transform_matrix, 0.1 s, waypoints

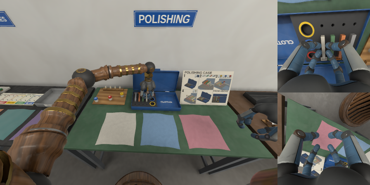R 359 -530 1079, 0 0 -100, 34 94 0, 50, tips 0 -35 179, 34 0 179, 0 34 179, -34 0 179. L 733 -46 913, 0 2 -100, -67 74 1, 23, tips 0 22 178, 22 -3 178, 2 -21 178, -21 2 177. Base. Camera 120 0 1499, 75 3 -66, 4 -100 0
right matrix: -0.940 0.342 0.000 0.359 0.342 0.940 0.000 -0.530 0.000 0.000 -1.000 1.079; gripper: 0.050; thumb: 0.000 -0.035 0.179; index: 0.034 0.000 0.179; middle: 0.000 0.034 0.179; ring: -0.034 0.000 0.179
left matrix: -0.740 -0.672 0.004 0.733 -0.672 0.740 0.017 -0.046 -0.014 0.010 -1.000 0.913; gripper: 0.023; thumb: 0.000 0.022 0.178; index: 0.022 -0.003 0.178; middle: 0.002 -0.021 0.178; ring: -0.021 0.002 0.177
base: 0.000 0.000 0.000

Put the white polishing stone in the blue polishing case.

right matrix: -0.940 0.342 0.000 0.359 0.342 0.940 0.000 -0.529 0.000 0.000 -1.000 1.079
left matrix: -0.749 -0.663 0.009 0.732 -0.662 0.749 0.015 -0.037 -0.017 0.006 -1.000 0.936; index: 0.023 -0.003 0.178; middle: 0.001 -0.022 0.178; ring: -0.021 0.003 0.177
